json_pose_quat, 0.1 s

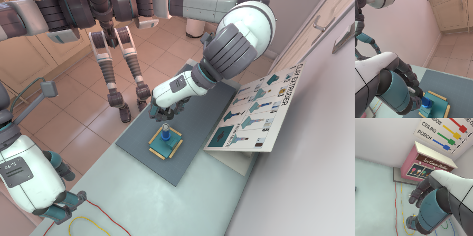R 841 -184 261, 0 0 -100, 99 12 0, 32, tips 21 32 153, 34 84 155, 9 85 155. L 714 102 230, 1 0 -100, 6 100 0, 24, tips 22 -35 153, 34 -81 154, 9 -80 155. Camera 959 1 689, -42 22 -88, 36 93 6
{"right": {"position": [0.841, -0.184, 0.261], "rotation": [0.001, 0.662, 0.749, 0.002], "gripper": 0.032, "thumb": [0.021, 0.032, 0.153], "index": [0.034, 0.084, 0.155], "middle": [0.009, 0.085, 0.155]}, "left": {"position": [0.714, 0.102, 0.230], "rotation": [0.004, 0.029, 1.000, -0.002], "gripper": 0.024, "thumb": [0.022, -0.035, 0.153], "index": [0.034, -0.081, 0.154], "middle": [0.009, -0.080, 0.155]}}

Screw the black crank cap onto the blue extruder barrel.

{"right": {"position": [0.841, -0.184, 0.260], "rotation": [0.000, 0.662, 0.749, 0.002], "middle": [0.009, 0.084, 0.155]}, "left": {"position": [0.731, 0.086, 0.218], "rotation": [0.002, 0.125, 0.992, 0.002], "gripper": 0.010, "thumb": [0.022, -0.048, 0.150], "index": [0.033, -0.075, 0.153], "middle": [0.009, -0.073, 0.152]}}
